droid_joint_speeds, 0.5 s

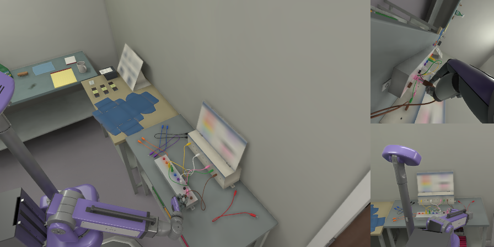R joints 20 65 28 -99 82 -15, 598 36 96, 85 46 -25, -48 88 0, 0, tips 16 40 122, 16 62 122, 7 33 70, -8 29 64, -17 31 56. Torso joints 697. Base. Camera 400 -661 1392, 21 68 -70, 95 -32 -3

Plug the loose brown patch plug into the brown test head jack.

[-0.04, 0.02, 0.033, 0.02, -0.04, -0.01, 1.00, 0.000, 0.000, 0.000, 0.000, 0.000, 0.000, 0.000, 0.000, 0.000, 0.000, 0.000, 0.000, 0.000, 0.000, 0.000, 0.000, 0.000, 0.000, 0.000]
